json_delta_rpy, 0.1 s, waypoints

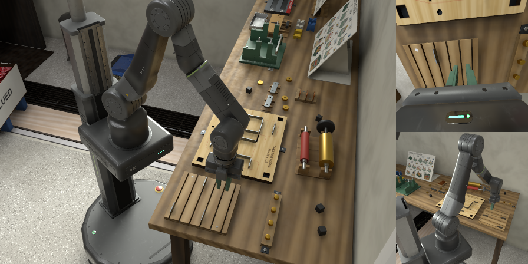R 498 66 51, 0 1 -100, 86 51 0, 18. Base. Camera 1048 -541 1039, -55 49 -68, 67 74 0

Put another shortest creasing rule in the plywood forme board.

{"arm": {"position": {"x": 4.7, "y": -26.8, "z": -0.2}, "rotation": {"roll": -0.1, "pitch": 0.0, "yaw": 0.0}}, "base": {"forward": 0.4, "left": 0.4, "turn_left": 0.0}}
